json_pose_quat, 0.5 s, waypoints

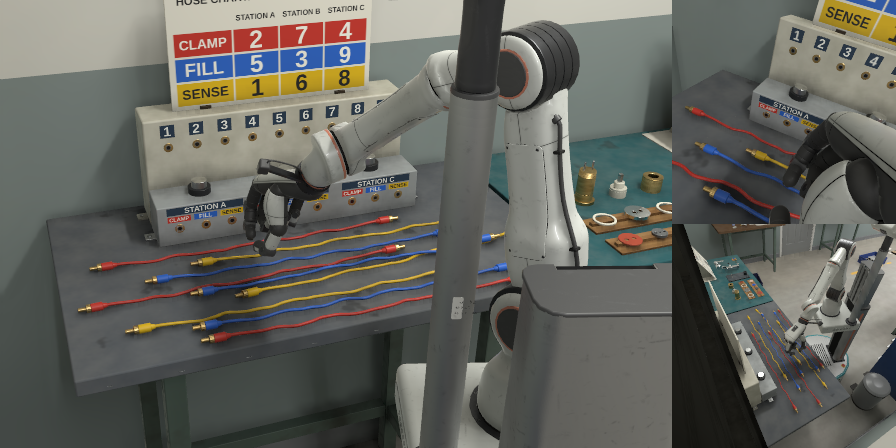R 456 425 96, -11 33 -94, 94 33 1, 12, tips 24 43 155, 25 91 156, 9 62 106, -15 57 94, -30 56 85. Base. Camera -944 354 926, 87 -5 -49, -5 -100 2
{"arm": {"position": [0.456, 0.425, 0.096], "rotation": [0.141, -0.570, -0.802, -0.105], "gripper": 0.012, "thumb": [0.024, 0.043, 0.155], "index": [0.025, 0.091, 0.156], "middle": [0.009, 0.062, 0.106], "ring": [-0.015, 0.057, 0.094], "little": [-0.030, 0.056, 0.085]}, "base": [0.000, 0.000, 0.000]}

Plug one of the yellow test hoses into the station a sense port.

{"arm": {"position": [0.458, 0.426, 0.095], "rotation": [0.141, -0.570, -0.803, -0.102], "thumb": [0.024, 0.042, 0.154], "index": [0.024, 0.091, 0.157], "little": [-0.030, 0.056, 0.084]}, "base": [0.078, 0.076, 0.000]}
